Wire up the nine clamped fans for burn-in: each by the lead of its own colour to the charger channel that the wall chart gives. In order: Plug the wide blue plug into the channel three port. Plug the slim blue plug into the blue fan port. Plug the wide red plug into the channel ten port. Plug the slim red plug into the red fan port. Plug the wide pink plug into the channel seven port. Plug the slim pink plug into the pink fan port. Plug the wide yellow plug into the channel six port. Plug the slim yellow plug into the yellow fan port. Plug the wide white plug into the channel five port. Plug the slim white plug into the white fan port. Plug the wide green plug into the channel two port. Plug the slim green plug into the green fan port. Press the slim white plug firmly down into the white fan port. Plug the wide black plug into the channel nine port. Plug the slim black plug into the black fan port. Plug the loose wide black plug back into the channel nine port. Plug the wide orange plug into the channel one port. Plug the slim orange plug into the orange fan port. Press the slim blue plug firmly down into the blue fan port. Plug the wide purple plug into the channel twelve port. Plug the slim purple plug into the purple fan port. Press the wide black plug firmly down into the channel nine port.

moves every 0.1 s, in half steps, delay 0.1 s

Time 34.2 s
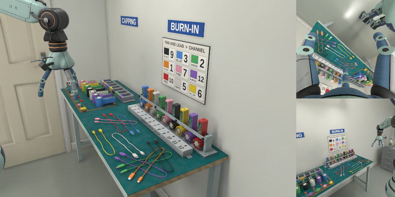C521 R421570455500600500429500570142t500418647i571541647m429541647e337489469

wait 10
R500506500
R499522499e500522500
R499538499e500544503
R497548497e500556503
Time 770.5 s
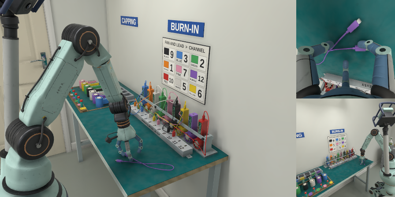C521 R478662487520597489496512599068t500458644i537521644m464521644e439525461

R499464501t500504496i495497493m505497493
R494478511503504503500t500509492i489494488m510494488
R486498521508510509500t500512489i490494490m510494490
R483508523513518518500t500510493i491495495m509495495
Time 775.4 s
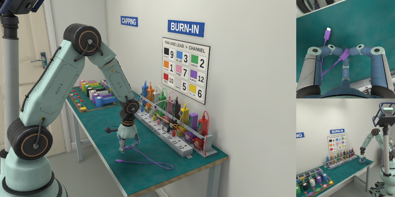C521 R471659495490599511531492595017t500483632i515508631m487508632e442524456

hold
R500478500499502499500t500503498i498499498m504496497
R501454501494504497500i497499498
R506430500492504494500
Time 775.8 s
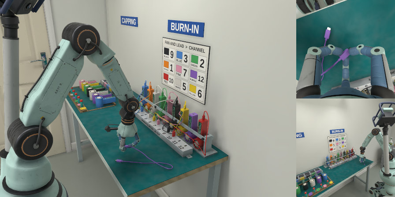C521 R471656495491599510532493595017t500483632i515508631m487508632e441523455

R519414497489506491500
R550416489485508487500m505495497
R583432487482512484500t500504497i496498498m505495496
R607462483481514482500t500505497m506495495
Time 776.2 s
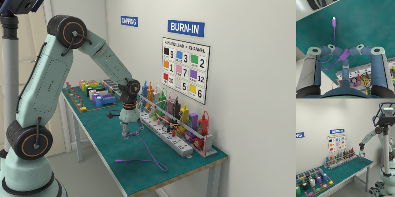C521 R478639493499600502536499593017t500483632i515508631m487508632e432517449

R620486482478514479500i495498497
R624504490480512478500
R626514501481512477500m506494496
R624520514483512478500
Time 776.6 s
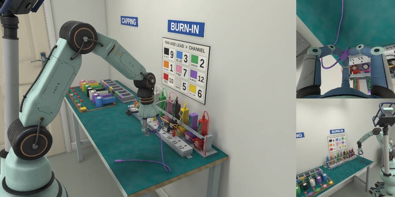C521 R504635490513598487546506589016t500484632i515508631m487508632e440522453

R621524525483512478500
R618534530485510478500
R610544534489508483500
R589554529493504490500
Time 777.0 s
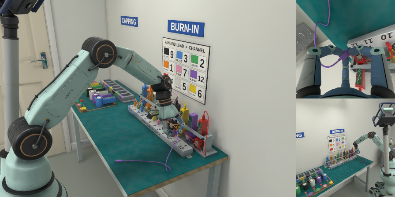C521 R530641495525593474554509583016t500484632i515508631m487507632e454536463

R564560523497502494500
R540558514
R521546508500498497500
R508528506t500504498i497498498m505495497
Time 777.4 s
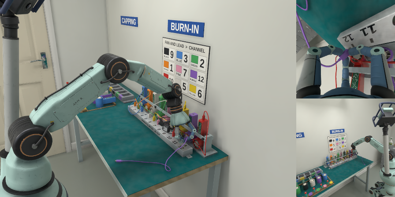C521 R543652499527592471556509582016t500484632i515508631m487507632e464553470

Rt500503499i498499499m504496498
R500502500m504496497
Rt500503498
hold
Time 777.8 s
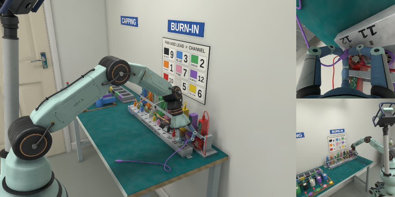C521 R544654499528592471556509582017t500483632i515508631m487508632e465555471

R500502500501500499500
R504508499504498499500
R509512498507498499500
R510512496
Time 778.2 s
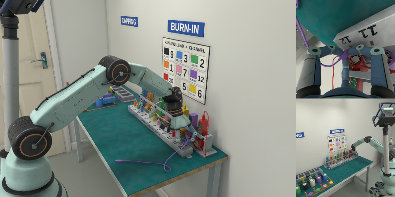C521 R544655499529592473555507583017t500483632i515508631m487508632e465555471

R509510498501498501500i499499499
R503508497498498504500
R497506497495500507500m504496497
R496504501494500511500
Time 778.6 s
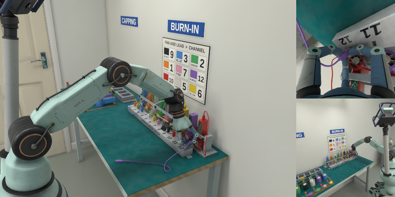C521 R545657499527593474554507584017t500483632i514509630m486507632e467557470

R497502506492500515500t500504498i498498499m506496496
R498498510495500515500m507496496
R498498513497500514500
R497498514497500511500i497498498
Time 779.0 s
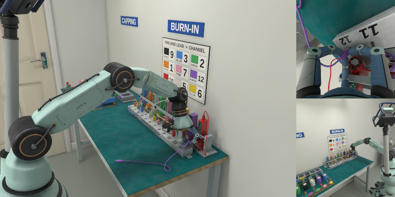C521 R545657499519594471553515583017t500483632i514508631m486507632e469562472

R495498515498500507500
R494498514501500504500
R494498511t500505498i498499500m507496496
R495500507
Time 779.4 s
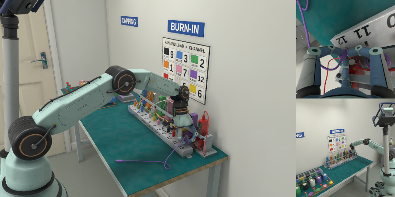C521 R544656502513595470552519583014t500483632i512506629m487508632e470566473

hold
Rt500505498m506495496
Rm507494496
Rt500507497i498499499m508493495
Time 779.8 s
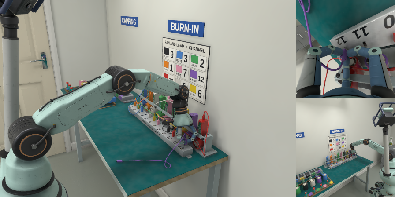C521 R544656503513595470552519583013t500484632i510506629m488509632e469566473

R500504500t500510495i494497496m513491491
Rt500511494i493496495m514490489
R501506501501494501500
R501508501501490501500t500511494
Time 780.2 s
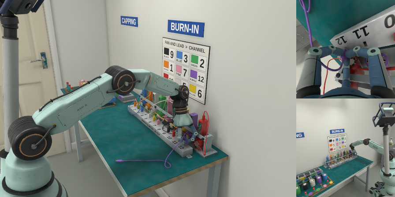C521 R544656502514595470552519583010t500485632i508504628m488510633e470566473

R499508501500496500500
R497510500500504500500
R497512500499512501500
R499512501499514501500
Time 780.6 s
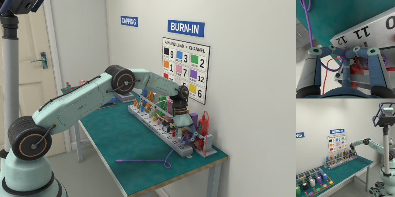C521 R544656502514595471551518584010t500485632i507504627m488509633e469565473

R498512504501506501500
R500514503501494501500
hold
hold
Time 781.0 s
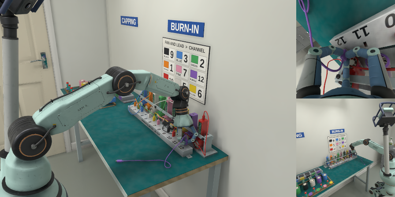C521 R544656502513595470553519583010t500485632i507504627m488509633e470567473

hold
R500512503500494500500t500515491i491494494m519487484
R500514503500492500500t500516490i490494493m520486483
hold
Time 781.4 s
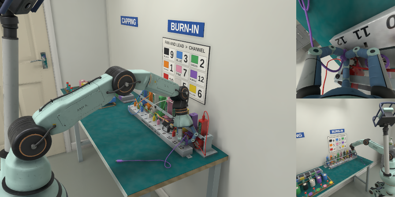C521 R544657502514594470551519584009t500485632i506504627m488509633e470566473

R497514503t500516489m521486482
R497516503501506501500
R497516503500512503500
R497516503500506503500
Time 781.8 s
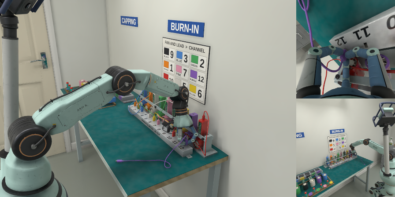C521 R544657502513595470552518583009t500485632i506504627m488509633e470566473

R497516503500498500500
R497510503500496500500
R498508504
Rt500511492i495497496m516490487
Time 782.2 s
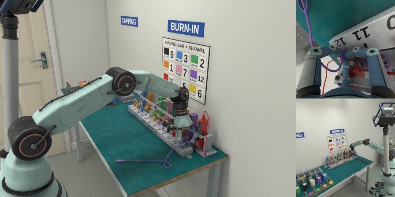C521 R544658502513594470552519583009t500485633i506504627m488509633e470567474

Rt500502497i504502502m504496495
Rt500495500i511506505m496501499
Rt500495500i513507506m494502500
Rt500495501i509505504m494503501
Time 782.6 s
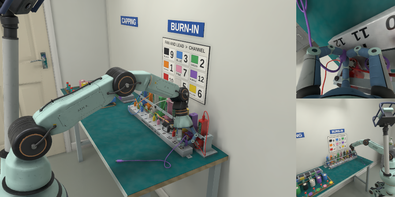C521 R544658503513595470552519583013t500483632i509506628m487508632e470567474

Ri508505504m497502501
Rt500500501i508504504
R500504500t500501500i509504504
R500500497i509505505
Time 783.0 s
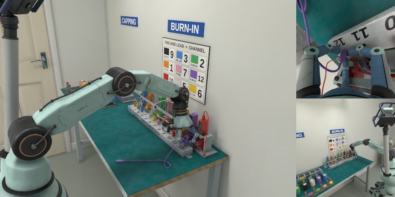C521 R544658503513595471552519583023t500479633i514508630m482510633e470567474

R503492494501500501500i509505505
R505480490515500508500
R508470488531500513500t500505500i497498501m504497500
R506468489535500514500i494496498m504497500
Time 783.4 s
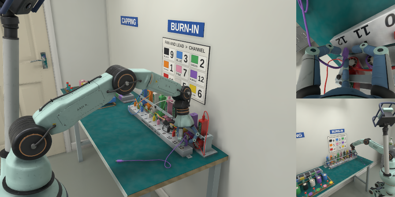C521 R544656502510596475552516584029t500479632i522513635m482511633e470565471

R506474492529500511500t500505500i493496498m504497500
R504484496518502508500t500503500i493496498m505497500
R501496499t500503500i494497499m505498500
Rt500503500i495497499m505498500
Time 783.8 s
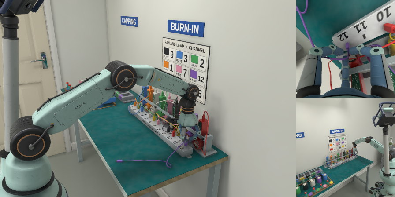C521 R545650501502600496552502586014t500486633i515508633m488507633e472559464

Rt500504500i495497499m505497500
R497500503t500504500i495497500m505497500
R497502506t500504500i495497500m505497500
R495504507t500505500i495497499m505497499
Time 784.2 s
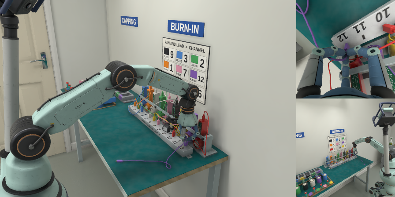C521 R544651501502600496552502585003t500490633i510505633m493504633e472559464

R497508506t500505500i494497499m506497499
R497512503t500505500i498500499m502500499
R499516501t500504497i494497496m506497496
R499520499t500510492i486492489m514492488
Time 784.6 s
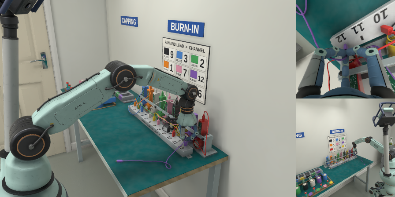C521 R544651502503600496552502586000t500493634i509505634m493504634e472559464

R500522497t500507494i488493491m512493491
Rt500508495m513493491
Rt500509494i487493491
Ri486493491m514493490
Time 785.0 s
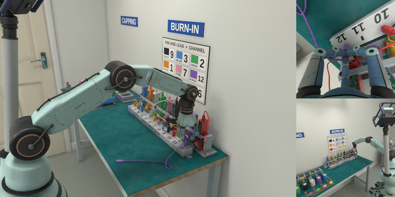C521 R544651502503600496552502586000t500493633i509504633m493503633e472559464

R500520500t500510493i485492490m515492489
hold
R500516500t500505496i491495493m509495493
R500512500t500495499i500501497m498502497
R501510499t500488501i507505499m491506499
R501504499t500487502i509506501m489508501
R500496500t500491501i509506502
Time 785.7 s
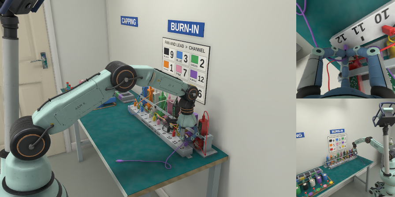C521 R544652502502600496552502586006t500488632i510505630m491504631e472559464

R499490501t500497500i504503501m496503501
R496476504t500500499m499500500
R488460505500498500500t500501500i499500500
R470442503500494500500
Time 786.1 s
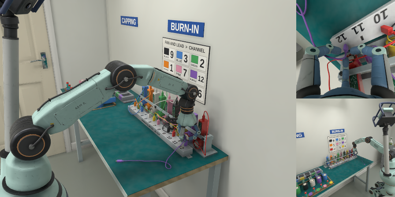C521 R544650502502600496552502586025t500480633i518510632m483510633e471558464

R451432494500490500500
R427436480500482500500
R406446469500472503500
R395466466500464503500
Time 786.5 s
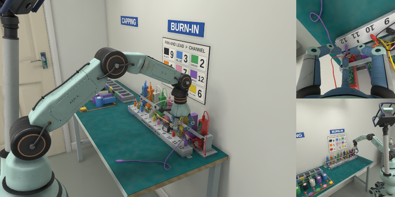C521 R533637501503600496544502590024t500480633i517510632m483510633e462543461

R390484468500460503500
R384498471500456503500
R381504471500452503500
R382508472500452503500
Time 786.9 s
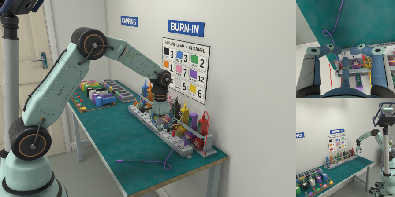C521 R510632494504600498516502599024t500480633i517510632m483510633e446525454

R384510474500452503500
R384514474499454501500
R389520474499456501500
R403544478500460503500
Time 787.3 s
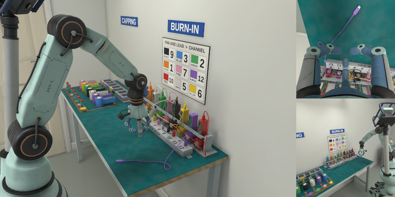C521 R484635488504600499480502598024t500480633i517510632m483510633e431516446

R420568481500464503500
R449578489500474503500
R475578496499482501500
R490564498500490500500
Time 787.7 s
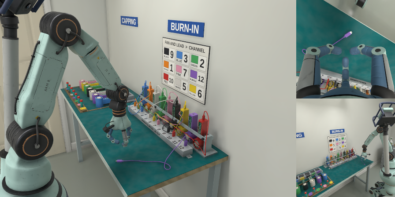C521 R467647484504600500456502590024t500480633i517510632m483510633e429515447

R496546498
R500522500
R500508500
hold
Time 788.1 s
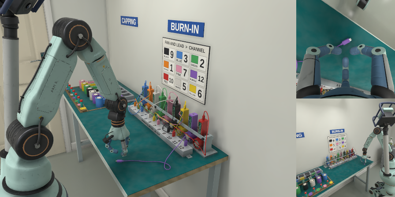C521 R466658484504600500452502588024t500480633i517510632m483510633e435519453

hold
R493522490500498500500
R488542481500494500500
R492540486
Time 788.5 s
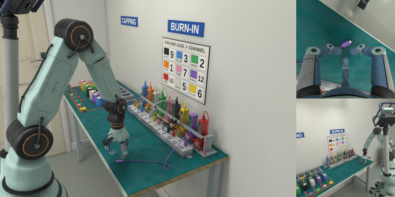C521 R465661483504600500451502587024t500480633i517510632m483510633e436520454

R497528494
R499518499
R500514500
R500508500
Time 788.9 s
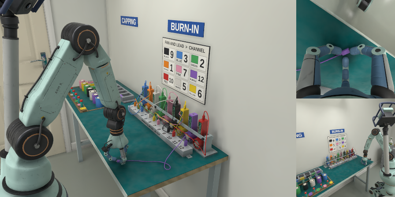C521 R464667482504600500450502586024t500480633i517510632m483510633e440523457

R500504500
R500504500i501500502
hold
Ri502501503
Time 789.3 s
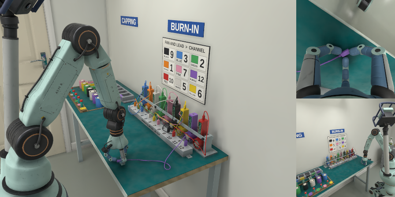C521 R464667482504600500450502586023t500480633i516509631m483510633e440524458

hold
Ri503501504
R503494500
R501488499i503501505
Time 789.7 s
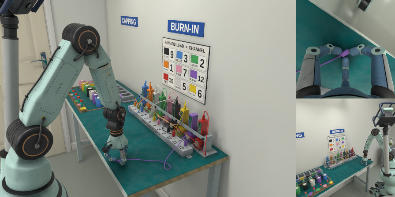C521 R464667482504600500450502586023t500480633i516509631m483510633e440524458

Ri503501503
R497500500i500500499
R499506501i498500498
R500510500
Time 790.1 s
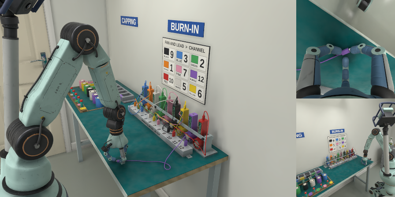C521 R464666482504600500450502586024t500480633i518510634m483510633e440523457

R500508500i499500499
R500506500
hold
hold
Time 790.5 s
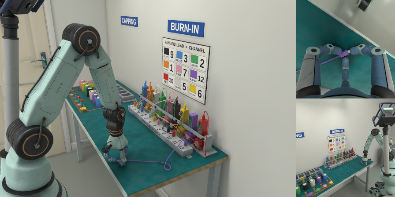C521 R464668482504600500449502586024t500480633i517510633m483510633e441524458

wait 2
R500494500
R503490500
R506490500500502503500
R508494500500504506500
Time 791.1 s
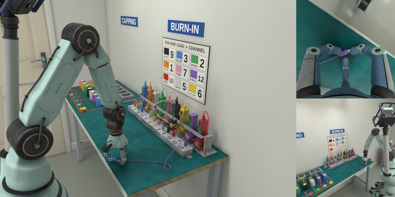C521 R464667482504600500450502586024t500480633i517510633m483510633e440523457

R506500500
R503504500
R500508500
R500508500
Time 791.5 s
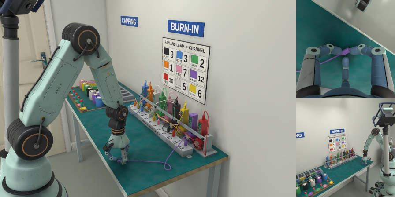C521 R465666482501600500451501587024t500480633i517510633m483510633e441524457

R500506500
R500506500
hold
hold
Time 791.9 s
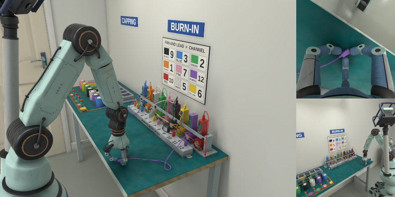C521 R465667482501600500451501587023t500480633i516510631m483510633e441524457

Ri501500502
hold
hold
Ri501500503
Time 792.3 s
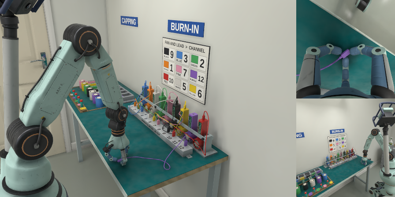C521 R465667482501600500451501587023t500480633i517510631m483510633e441524457

hold
hold
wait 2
Rt500505500i500500501m505498500
R503506500
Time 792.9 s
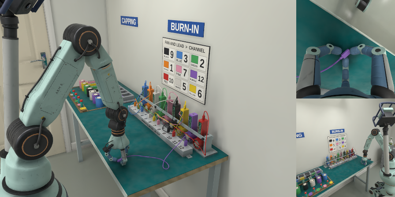C521 R465667482501600500451501587024t500480633i517510632m483510633e441524457

Rt500505500m505498500
Rt500504500i500500501m504497500
Rt500500499m501499499
Rt500501498i497498499m503498497
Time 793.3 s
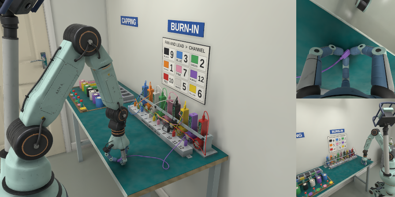C521 R465668482501600500451501587017t500485633i517510632m488508633e441525458

Rt500504496i494496497m505496495
Rm506496496
hold
hold
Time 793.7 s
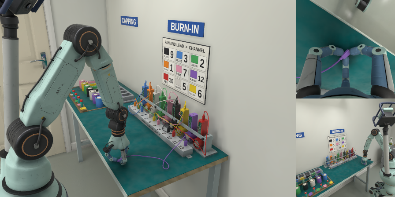C521 R465668482501600500451501587015t500486632i516510630m488507632e442525458

hold
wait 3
R500498500
R500492500
R500482500
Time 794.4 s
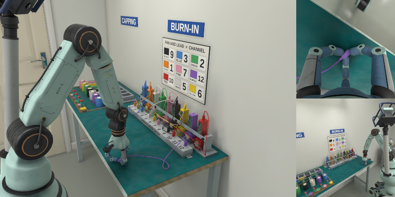C521 R465668482501600500451501587015t500486632i516509631m489507632e441525458

R500472500t500502499i498499499m503498498
R501466501
R500466500
R500474500
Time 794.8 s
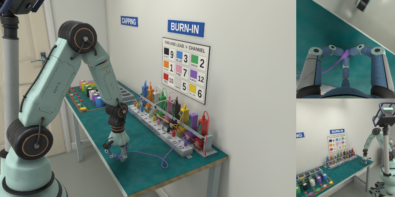C521 R465662482501600500451501587015t500486632i516509631m489507632e438521454

R500488500
hold
hold
R507476499500508500500i497498499m503497498
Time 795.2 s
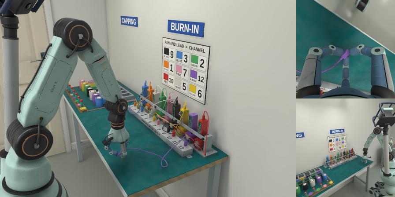C521 R465659482501600500451501587015t500486632i516509631m489507632e436519452

R516450496500518500500t500503499
R523428492500534500500i497498498
R532414490500548500500t500503498m504496497
R542408486500560500500t500504497i496497497
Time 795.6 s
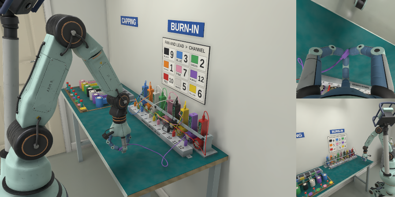C521 R468649481501600500464501593015t500485632i515509632m489507632e430515447

R549410482501568501500i495497497m505496496
R555412477500572503500m506495496
R561418474499570501500t500504498
R559428476499560501500
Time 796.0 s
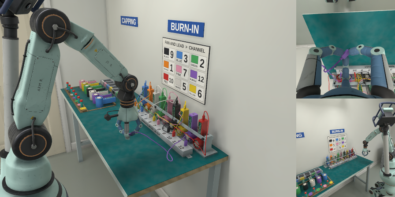C521 R478629477500600501512499599014t500486632i515509631m489507632e423511438

R555438477499548501500
R545452481500534500500
R533464486499520499500
R519480491499510499500i496498497m504496497
